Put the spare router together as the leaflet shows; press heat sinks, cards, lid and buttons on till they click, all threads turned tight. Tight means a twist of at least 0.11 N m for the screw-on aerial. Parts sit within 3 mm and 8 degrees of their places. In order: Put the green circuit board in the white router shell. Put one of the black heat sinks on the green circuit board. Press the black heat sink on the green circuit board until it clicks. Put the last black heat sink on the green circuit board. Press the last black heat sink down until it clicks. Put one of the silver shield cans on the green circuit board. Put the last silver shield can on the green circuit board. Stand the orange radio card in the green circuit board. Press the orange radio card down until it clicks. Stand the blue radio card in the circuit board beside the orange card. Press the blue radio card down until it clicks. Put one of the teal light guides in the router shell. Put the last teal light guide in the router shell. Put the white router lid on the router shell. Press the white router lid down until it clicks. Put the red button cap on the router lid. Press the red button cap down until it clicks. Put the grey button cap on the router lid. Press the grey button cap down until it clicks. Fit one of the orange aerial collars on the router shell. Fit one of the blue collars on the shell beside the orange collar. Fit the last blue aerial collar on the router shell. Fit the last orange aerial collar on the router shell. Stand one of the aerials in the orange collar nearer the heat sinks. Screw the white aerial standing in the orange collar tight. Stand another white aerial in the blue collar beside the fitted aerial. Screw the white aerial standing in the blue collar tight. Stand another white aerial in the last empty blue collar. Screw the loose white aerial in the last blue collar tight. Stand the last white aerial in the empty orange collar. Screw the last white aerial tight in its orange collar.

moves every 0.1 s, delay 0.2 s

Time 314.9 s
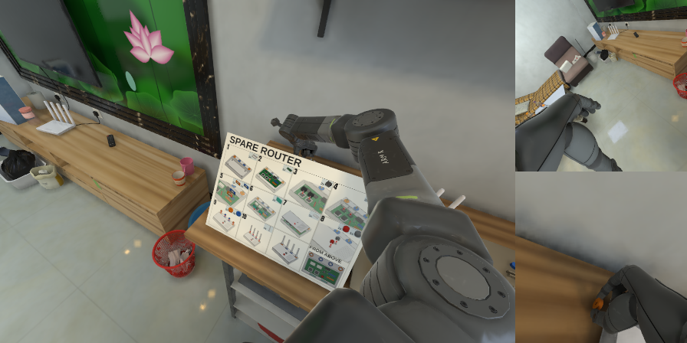C544 R550640423502600497576500565007t515531624i515562625m507544566r490540558l479540553e564559343 L376553213500600500576500435096t515512623i521394624m504394625r487393622l472396602e410537127 E461540

R500489500m500501498r500501499l500501499
R500494500
R499497500
Rr500502499
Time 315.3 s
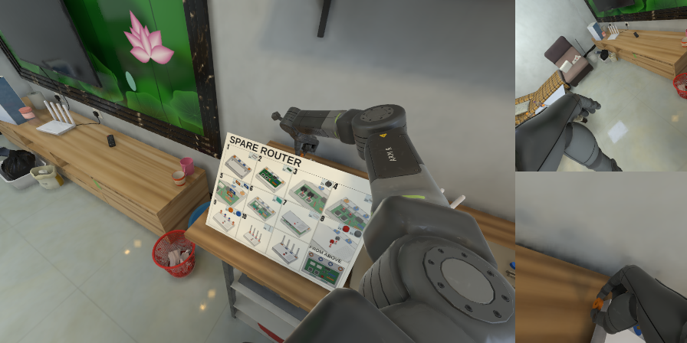C544 R551634423502600497576500565007t515531624i515562625m507545563r490541557l478541551e566557343 L376553213500600500576500435096t515512623i521394624m504394625r487393622l472396602e410537127 E461540

hold
hold
R500485499
R500472498501498501500
R503473489505491509500
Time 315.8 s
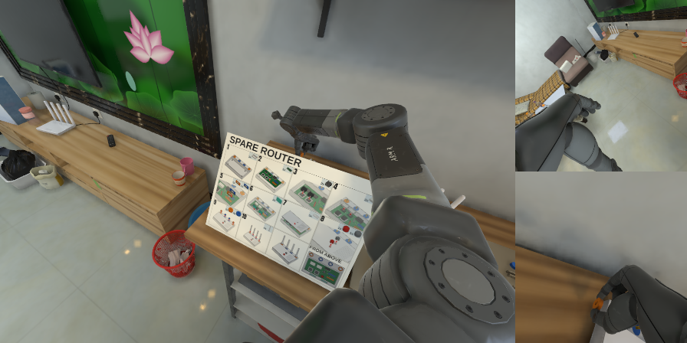C544 R550633422502600497576500565007t515531624i515562625m507545563r490543556l478541551e566556342 L376553213500600500576500435096t515512623i521394624m504394625r487393622l472396602e410537127 E461540

R506485478509482517500
R508495471512477522500
R507500470513475524500
R505502471513475524500
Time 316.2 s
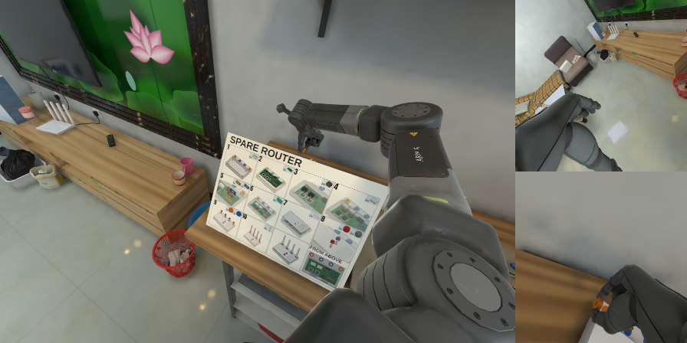C544 R551626418488599504565505576007t515531624i515562625m507545563r490543556l478541551e589554332 L376553213500600500576500435096t515512623i521394624m504394625r487393622l472396602e410537127 E461540

R504503472512475523500
R503502476510479520500
R503502481508483516500e521506471
R503502485507486514500e515506478 Le502498499
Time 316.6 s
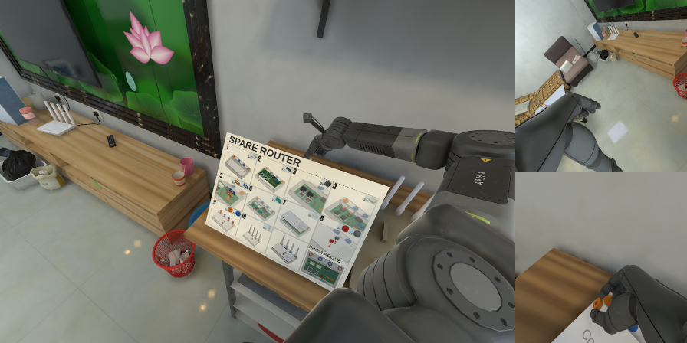C543 R552626406453588510532506595007t515531624i515562625m507545563r490543556l478541551e606557315 L376553213500600500576500435096t515512623i521394624m504394625r487393622l472396602e410537128 E461540

R502503487506488512500e510508483
R503507490506490510500
R502513492504493507500
R501509497503496504500
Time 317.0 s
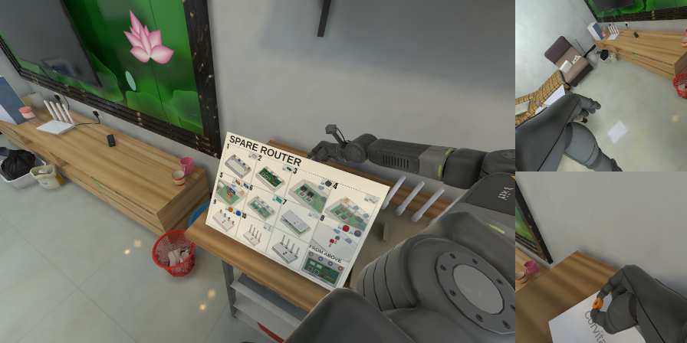C543 R552627401439579508516503599007t515531624i515562625m507545563r490543556l478541551e611559308 L376553213500600500576500435096t515512623i521394624m504394625r487393622l472396602e410537128 E461540

hold
R499500500
hold
hold
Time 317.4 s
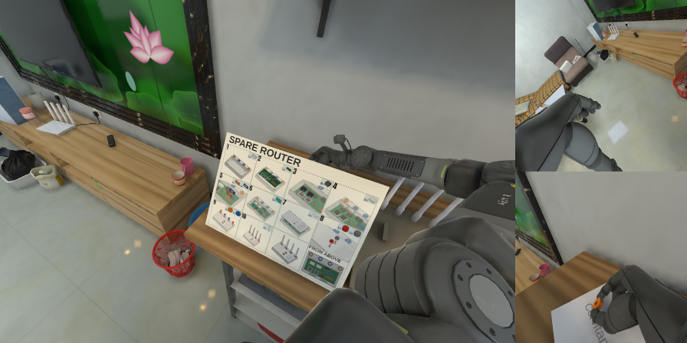C543 R553630399434575508511500599007t515531624i515562625m507545563r490543556l478541551e612562307 L376553213500600500576500435096t515512623i521394624m504394625r487393622l472396602e410537128 E461540

R499501500
R499503500
R499505501
R499505501
